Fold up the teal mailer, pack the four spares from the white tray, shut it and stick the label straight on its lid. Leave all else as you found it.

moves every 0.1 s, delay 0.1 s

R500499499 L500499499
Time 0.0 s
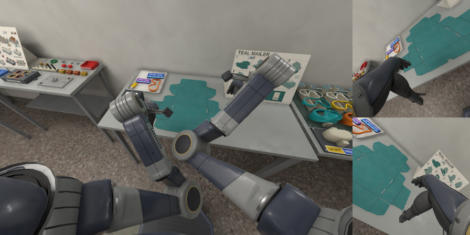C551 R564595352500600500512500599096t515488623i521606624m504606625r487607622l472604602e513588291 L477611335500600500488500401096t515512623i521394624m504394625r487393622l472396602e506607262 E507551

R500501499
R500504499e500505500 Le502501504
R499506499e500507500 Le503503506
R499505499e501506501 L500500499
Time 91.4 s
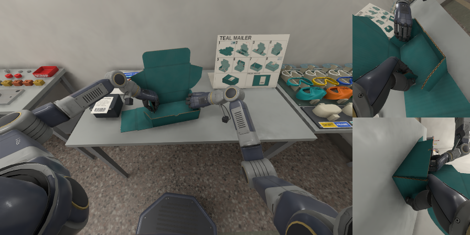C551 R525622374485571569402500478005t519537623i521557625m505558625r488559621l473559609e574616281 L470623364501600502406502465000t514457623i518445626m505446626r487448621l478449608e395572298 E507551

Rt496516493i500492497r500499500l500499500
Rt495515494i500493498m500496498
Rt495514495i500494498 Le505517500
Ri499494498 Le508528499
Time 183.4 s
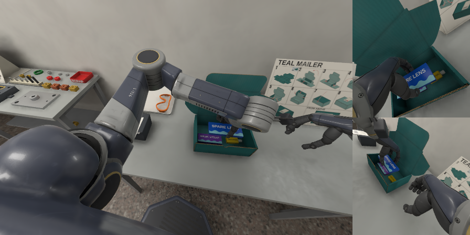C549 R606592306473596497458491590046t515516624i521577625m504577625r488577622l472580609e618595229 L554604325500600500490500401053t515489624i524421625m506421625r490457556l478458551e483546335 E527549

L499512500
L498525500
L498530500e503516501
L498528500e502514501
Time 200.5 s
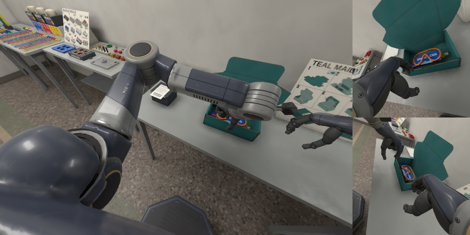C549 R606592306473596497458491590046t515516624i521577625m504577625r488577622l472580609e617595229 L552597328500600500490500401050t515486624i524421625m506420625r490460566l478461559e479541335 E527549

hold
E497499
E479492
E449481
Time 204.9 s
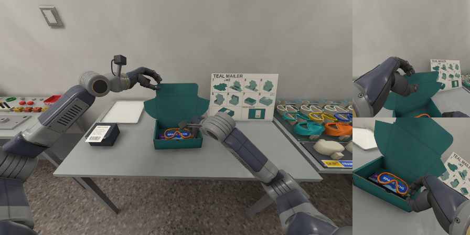C538 R521606353486598517496483598021t515530624i523566625m506566625r490540565l478539559e588607292 L481554383581554524504535406030t515476624i524431625m506430625r490460566l478461559e397573292 E498538

L500505528e516501514
L501509508501500500500e505506503
L500506498
hold
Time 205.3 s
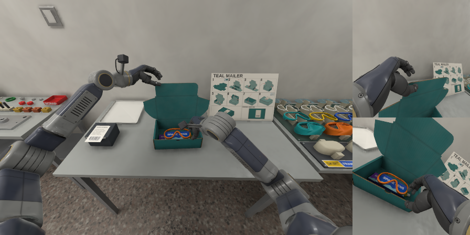C539 R521606352485598517496483598026t515527625i524567625m506567625r490540566l479539559e588607291 L481557390581553523504535406030t515476624i524431625m506430625r490460566l478461559e401574295 E498538

hold
hold
L501500499
hold
hold
L501500499
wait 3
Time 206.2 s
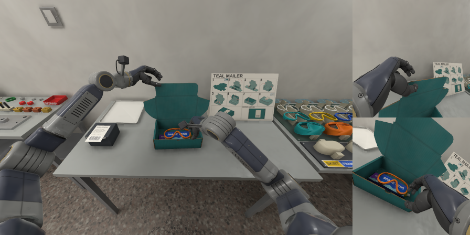C539 R521606352485598517496483598026t515527625i524567625m506567625r490540566l479539559e588607291 L481557390581554523504535406030t515476624i524431625m506430625r490460566l478461559e401574295 E498538

R500512499 L500508499t500497500m500501500
R500524499 L500516499t500493499i500502500m500503499r500500499l501500499
R500523500 L500515499t500498500i500500501m500501500r500500501l501500500
R500516499 L500509499t500495499i500502500m500502500r500500499l500500499
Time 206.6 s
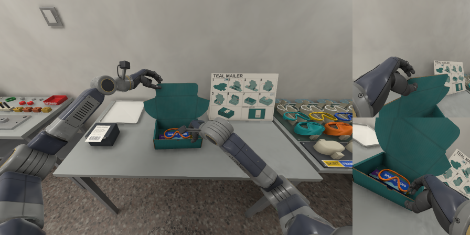C539 R521614353485598516496483598026t515527625i524567625m506567625r490540566l479539559e588612287 L481562390581554524504535406024t515471624i524431625m506432625r490460566l479461559e401578294 E498538

R500509499 L501504499t500503501m500500501r500500501l500500501
R501502499
hold
Lt500501500
Rt500506500i500496500m500496500 Lt500494500i500503501m500505500
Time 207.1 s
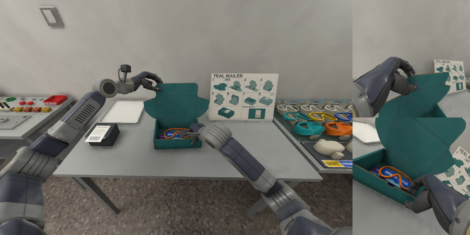C538 R521616352485598517496483598026t515527625i524567625m506567625r490540566l479539559e587613285 L481563390581554524504535406026t515474625i524433625m506432626r490460567l479461560e401579294 E498538

Rt500507500 Li500504501m500506500
Ri500495500m500495500 Lt500494500i500505500m500506500
Rt500506499i500495500m500495500 Lt500494499i500507499m500506499
Rt500505500i500495500m500495500 Lt500495500i500507500m500506500
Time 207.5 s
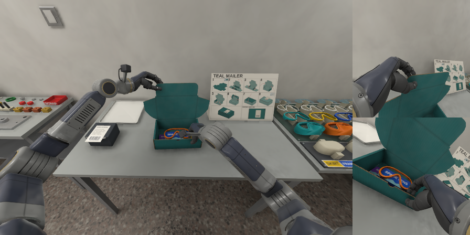C538 R521616352485598517496483598013t515534625i524561625m506561625r490540566l479539559e587613285 L481563390581554523504535406012t515466625i524439626m506440625r490460567l479461560e401579294 E498538

Rt500504500i500495500m500495500 Lt500495500i500506500m500505500
Rt500504500i500495500m500495500 Lt500496500i500506500m500505500
Rt500505500i500495500m500495500 Lt500495500i500507500m500506500
Rt499500500i500495500m500495500 Lt500495498i499504498m500502499r500500499
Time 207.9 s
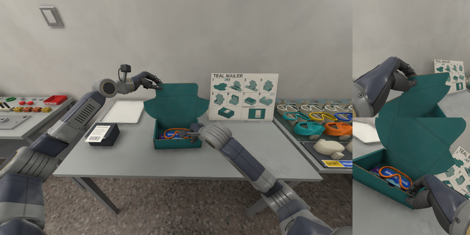C538 R521616352485598517496483598003t515538625i524556626m506556625r490540566l479539559e587613285 L481563390581554524504535406003t515463625i524444626m506446626r490460567l479461560e401579294 E498538

Rt500501500m500497500 Lt501484494i497508496m500505497r500500497l500500498
Rt501512496i499495498m500496498r500500499 Lt503474488i496513493m499508494
R500500499t502524491i498491496m499492495r500500497l500500497 Lt503473487i497515493m499510494r500500497l501500497
Rt503530486i497488494m499489493l501500497 L499499498500500500500i497516493r500500497
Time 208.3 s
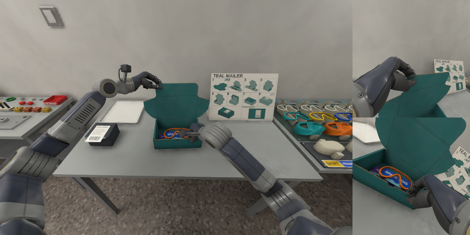C539 R521616352485598516496483598000t515540625i524554626m506553625r490540565l479539558e587613285 L481564390581554523504535406000t516459624i523444626m506449624r490460563l479461558e401579294 E498538

Ri496487494m499488493r500500497 Lr500500497l501499497
Ri496485494m499486493r500500497l501501498 Lt502475488r500500497
R500500499i497485493l500500498 L500500497503500500500r500500497l500500498
Ri497485493m501486492r500500497l500500498 L500501495506500500500r500499497l500500498
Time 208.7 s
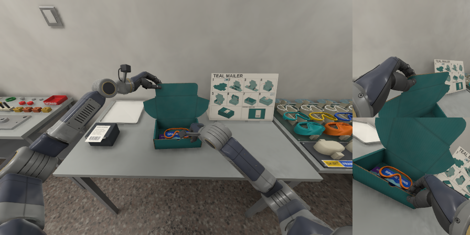C539 R521616352485598517496483598000t514541624i524553626m501553625r490540561l479540555e587614285 L481564390581553524504536407000t516459624i523444626m506449624r490460560l479460555e401579293 E498538

Rl500500498 L500503492509500501500
R501501499r500501497l500501498 L500504491512500501500r500499498l500499498
L500505491512500501500e497517490
L500505492510500500500
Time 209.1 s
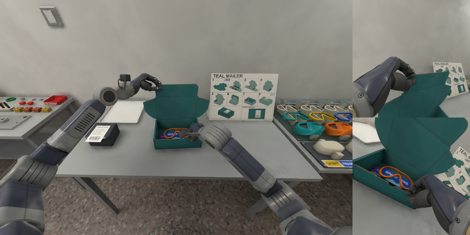C538 R521617353485597517495482598000t514541624i523554625m501553625r491541558l479540553e587614285 L481564387581549532504551414000t517459623i523444626m506449624r490459557l479459552e399586290 E498538

Rm504486492r499501499l500501499 L500506493510500501500t500476489i497518493r499499499l500499499
L500507494510500501500
L500507494510500501500
Ri497485493r500501499l500501499 L500508493511500501500
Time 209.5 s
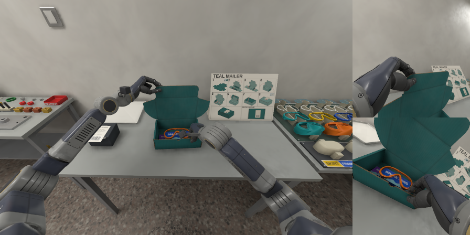C538 R521617353485597517496482598000t514542624i523554625m503553625r490542557l478541552e587614285 L481565384581543540504564423000t518457623i524442627m506448624r490458556l478458551e400593287 E498538

L501509493511500501500t498478490i496520491r500499499
L501509493511500501500e508522491
L501510494511500502500
L500511495510500502500t496481491i499522491
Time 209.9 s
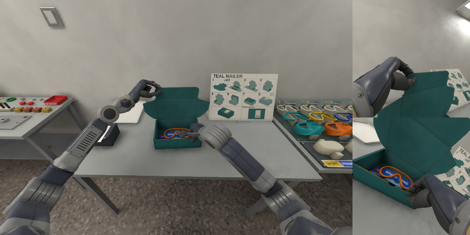C538 R521617353485597517496482598000t514542624i522554625m503553625r490542556l478542551e587614285 L481566381580536547503576436000t519455623i520441626m506448624r490457556l478458551e403603283 E498538

L500512495510500501500
Rt503527487r500501500 L501513495511500501500
L502516494513500501500t491482491i495518493
L503519493514500501500
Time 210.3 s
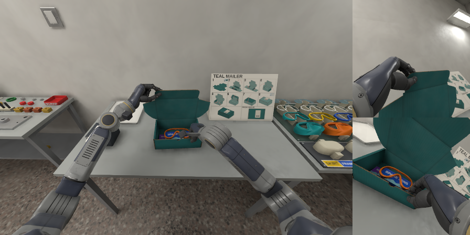C538 R521617353485598517496482598000t514542624i522554625m503553625r490543556l478542551e587614286 L481569379580528553503587450000t522455623i526441627m506448624r490457556l478458551e415617278 E498538

L502522495514500502500t489483491i494521490
L501524497514500502500t498480489i496519492m499513493
L501523499514500501500i496517493
L501520500513500501500t500477488i495513495
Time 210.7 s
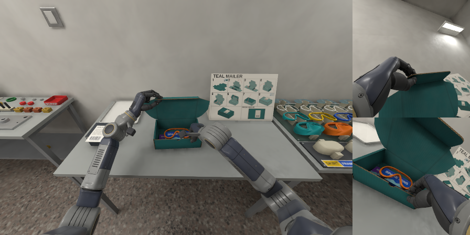C538 R521617353485598517496483598000t514542624i522554625m503553625r490543556l478542551e587614286 L481575376580517558501596471000t521457623i525445626m510445625r490457556l478458551e429627273 E498538

L501518501512500500500
L501517502510500500500t499476488m495517491
L501512503505500500500
Rt502526488m502485491 L501507502501500500500i498511496
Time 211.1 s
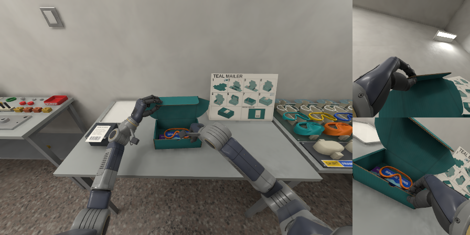C538 R521617353485598517496483598000t514542624i522554625m503553625r490543556l478542551e587614286 L481580377579508560501599485000t519457623i523445626m508443625r490457556l478458551e434628273 E498538

hold
hold
Rm498488493 L500500500500500500500t502475488m498520490
hold
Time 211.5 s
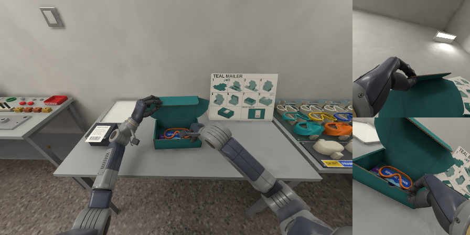C538 R521617353485598517496483598000t515541624i522554625m508553625r490543556l478542551e587614285 L481580377579507561502599487000t519457623i523445626m507442626r490457556l478458551e435628273 E498538

hold
Rm500486492
Rt501523490i498487494m501487493 Lt503478490i499508497m502516492
Rt500510497i500494498m501495498 Lt501491496i500504499m501507497
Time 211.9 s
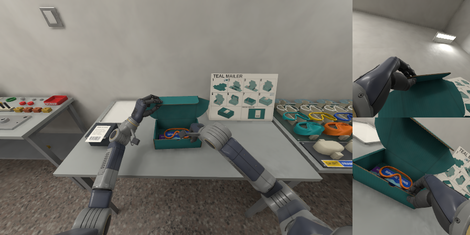C538 R521617353485598517496483598000t514542624i522554625m505554625r490543556l478542551e587614285 L481579377579506561501599488000t518457623i523445626m504443626r490457556l478458551e435628273 E498538

Rt500499500i500501500m499500500 Lt500501500i500499500m498500500
Rt500499500i500502500m497502500 Lt499502500i499499500m496499500
Rt500497500i500503500m498503500 Lt499503500i499498500m499498500
Rt500497500i500504500m499504500 L500502500t499504500i499497499m499498499
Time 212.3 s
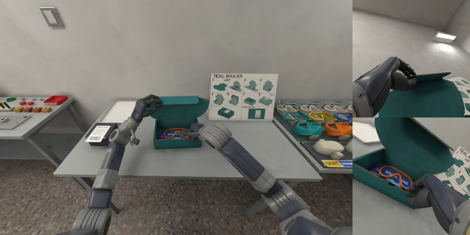C538 R521617353485598516496483598003t515539625i523556625m505556625r490543556l478542551e587614285 L481580377579507561502599487004t518459623i523441627m504439626r490457556l478458551e435628273 E498538

Rt500489500i500510500m500510500r500498503l501498502 Lt498512501i500490499m500491499r500500503l500502502
Rt500483500i500515500m501515500r500497504l500499502 Lt498517501i500485498m501485498r500501503l500501503
Rt500486500i501512500r500498506l500499504 Lt498514501i500486498m502486498r500502507l501502506
R499499499m501507500l500499503 Lt499508500i500491498m503491499r500501504l500500504
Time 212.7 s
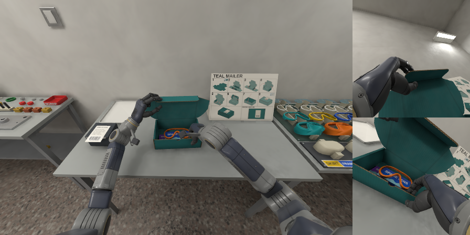C538 R521617353485598516496483598028t515526625i523569625m505568625r490540559l478541553e587614285 L481580377579507561502599487031t516473624i524427625m504426625r490458559l478460554e435628273 E498538

Rm501502500l501498504 Lt499504500m502501501r500500504l500500503
Rr500500502 Li500502500m501506501r500500502l500500502
Rr500500502l501499504 Li500505500r500500502
Rr500500502l500500502 Li500506501m500505500r500500502
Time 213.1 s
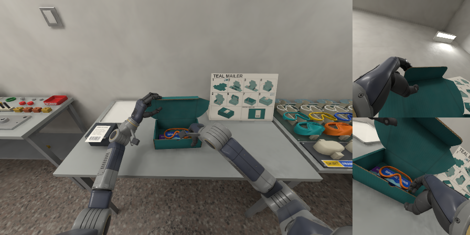C538 R521617353485598517496483598037t514521625i524572625m506572625r490540564l479539558e587614285 L481580377579507561502599487041t515479625i524421624m507424626r490459564l478460558e435628273 E498538

Rr500500502 Li500506501m500505500l501500501
Rl500500501 Li500506500m500505499r500501501
R500499499 Li499506500r500501501l501501501
R500494499 L501498496499500501500i499505500m499504499
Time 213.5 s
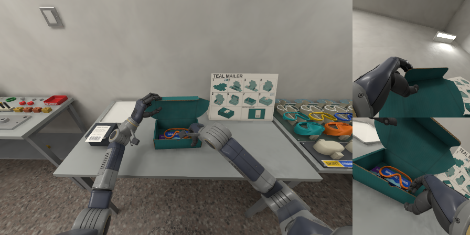C538 R521617353485598517496483598037t514521625i524572625m506572625r490540566l479539560e587614285 L481580377579507561502599487037t515479625i524426625m507427626r490460566l479461559e435628273 E498538

R500486500 L502495492498501501500i499505500
R500477499 L499491484
R500470499 L496489478499500500500
R506473504500501503500 L490490481494499500500m500498500
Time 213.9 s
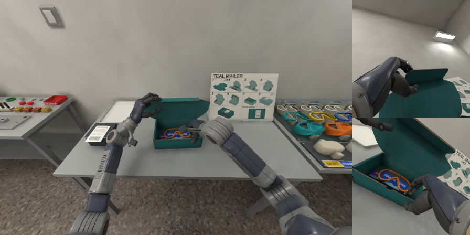C539 R521608352485598517496483598037t514521625i524572625m506572625r490540566l479539560e587609290 L481577370579509560501599484034t515479625i523429625m506430625r490460566l479461560e434630268 E498538

R513481510499502506500 L484494488488498499500
R518486513499502508500 L481496493484497498500i501500500
R518486513499502508500e509496497 L481497495483497498500i501499500m501499500e479497491
R519486513499503508500 L481496495483497499500i500498500
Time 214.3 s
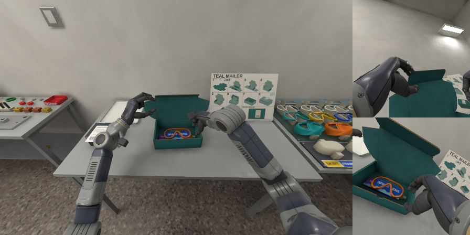C538 R526601357477596516500484599037t514521625i524572625m506572625r490540566l479539560e588607291 L474575367578519560503594466035t515479625i524430625m506428625r490460566l479461560e429631264 E498538

R518486513499502508500 L481496495483497499500i500498500
R518487513499502508500 L483496496483497498500
R518487513499503508500 L484497498483497498500
R518487513499503508500 L485498501483497498500
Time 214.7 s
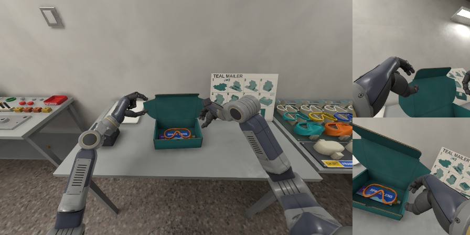C538 R535594364464592515506487599037t514521625i524572625m506572625r490540566l479539560e592605290 L465575366575534557508580441036t515479625i524428625m507427625r490460566l479461560e417627262 E498538

R518486513499502508500 L487499504483496498500
R518486513499502508500 L489499506483496498500
R518487513499502508500 L489499508483497498500e482482515
R517487514499502509500 L491500510483497499500
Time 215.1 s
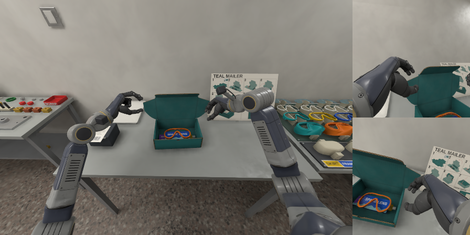C538 R542588370454587514511490599037t514521625i524572625m506572625r490540566l479539560e593603291 L459575368573546550513562423036t515479625i524428625m507427625r490460566l479461560e410620267 E498538

R516487514499503509500 L492500512483497499500
R514488514498503508500 L494500514483497498500
R513489515498502508500 L495501515483496498500
R510490516499502509500e501492505 L495501517483496499500
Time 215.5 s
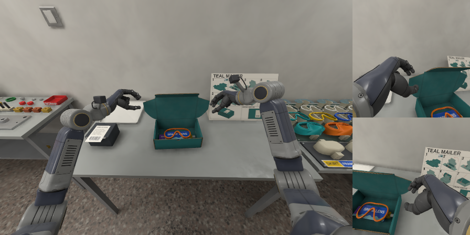C538 R548583376444582514515494599037t514521625i524572625m506572625r490540566l479539560e594601292 L457576374572555541518543411036t515479625i524428625m507427625r490460566l479461560e406613273 E498538

R507491516499503509500 L496501517483497499500
R505492517499503508500 L496502517484497499500
R502494518499503508500 L496502517484496499500
R502494518499503508500 L496502518483496498500
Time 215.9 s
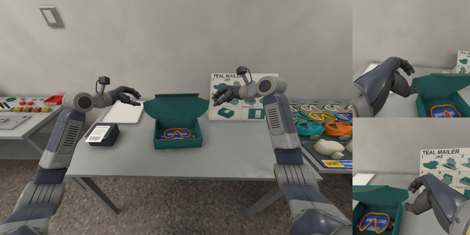C539 R551579385433573515520498598037t514521625i524572625m506572625r490540566l479539560e593597296 L454577382571564528524515404036t515479625i524428625m507427625r490460566l479461560e403599285 E498538

R501494517499502508500 L496501517484497498500
R501496511500502506500 L497500511489498499500
hold
R500499499500500500500
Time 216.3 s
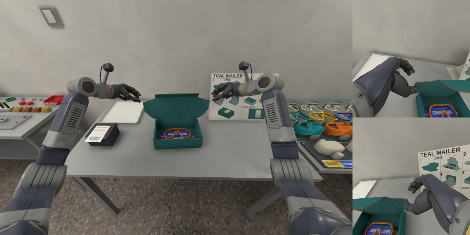C539 R551578390428567516522501598037t514521625i524572625m506572625r490540566l479539560e591595298 L453578387572567519527498404036t515479625i524428625m507427625r490460566l479461560e405591291 E498538

hold
hold
R493507497503499500500t501503500i500497500m500497500 L508507496503499501500t500497500i500502500m500502500
R487513496505497500500t501505499i500498499m500498499 L515513493506499501500t500495499e501517491
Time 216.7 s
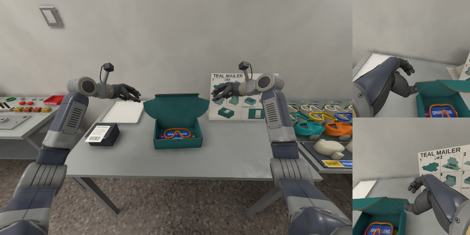C539 R550579390428567516521500598035t515522625i524572625m506572625r490540566l479539560e590597297 L455579387571567521528500404035t515478625i524428625m507428625r490460566l479461560e405593291 E498538

R485514499504498500500t501512498i500494499m500495499r500500498l500501498 L516514496504499500500t501487497i499506499m499506498r500499498l500499498
R485512501502499500500t500504500i500498500m500498500r500500499l500500499 L514512501t500497500i500501500m500501500r500499500l500499500
R487511502t500507498i500496499m500496499r500500498l500500498 L512511503t500492498i500504499m500504499r500500498l500500499
R491508501t500494501i500502501m500501501r500500501l500500501 L509508502t499506501i500499500m500499501r500501501l500500501
